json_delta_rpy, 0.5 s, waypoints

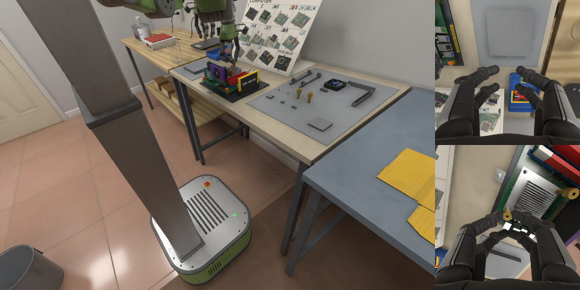R 444 190 873, -1 0 -100, -91 -41 1, 9, tips 18 -12 146, 18 13 146, -18 6 143, -18 -5 143. L 460 398 952, 0 0 -100, 4 100 0, 28, tips 18 22 146, 18 -22 147, -18 -23 147, -18 22 146. Base. Camera -132 -549 1193, 37 65 -66, 80 -59 -13

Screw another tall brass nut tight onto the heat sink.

{"right": {"position": {"x": 19.6, "y": -3.8, "z": -0.1}, "rotation": {"roll": -0.3, "pitch": 0.0, "yaw": -68.8}, "grip": 0.00, "thumb": {"thumb_x": 0.1, "thumb_y": 12.8, "thumb_z": -5.5}, "index": {"index_x": 0.0, "index_y": -18.8, "index_z": -8.3}, "middle": {"middle_x": 0.0, "middle_y": -12.0, "middle_z": -5.8}, "ring": {"ring_x": 0.0, "ring_y": 12.0, "ring_z": -5.8}}, "left": {"position": {"x": 0.0, "y": 0.2, "z": -0.1}, "index": {"index_x": 0.0, "index_y": 0.6, "index_z": -0.1}, "middle": {"middle_x": 0.0, "middle_y": -0.1, "middle_z": 0.0}, "ring": {"ring_x": 0.0, "ring_y": 0.1, "ring_z": -0.1}}, "base": {"forward": -0.1, "left": 0.0, "turn_left": 0.0}}
